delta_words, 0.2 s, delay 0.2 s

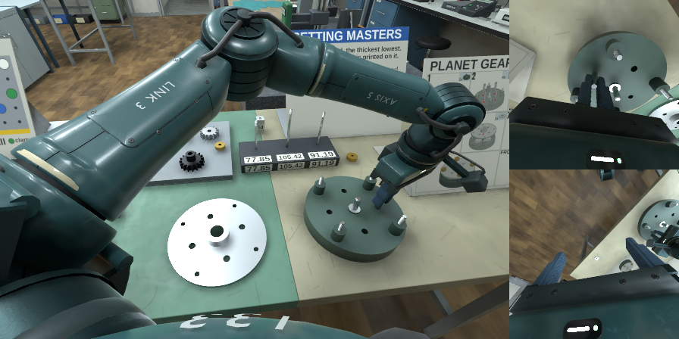R 430 107 74, 0 100 0, -86 0 51, 110. L 259 381 319, -5 100 8, -88 -1 -48, 10. Base. Head 30 43. Camera 442, 0 69 73, 100 0 0

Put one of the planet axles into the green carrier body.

L down 2 open 12 B500500500 E500500
